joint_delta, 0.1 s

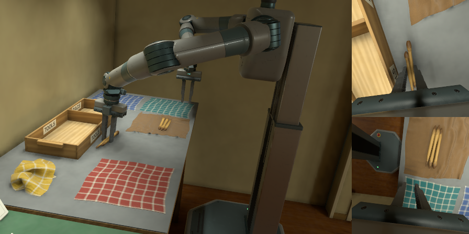R joints 85 39 -119 139 63 -73 16, 367 -172 99, 0 0 -100, 100 -1 0, 29. L joints 77 38 -107 83 79 -62 -47, 656 271 14, 6 0 -100, -99 13 -6, 23. Torso joints 801. Base. Camera 253 1526 604, 9 -94 -34, -99 -13 10

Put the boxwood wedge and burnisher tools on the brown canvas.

R500500500501499499501500 L517514503535495485520497 B500500500
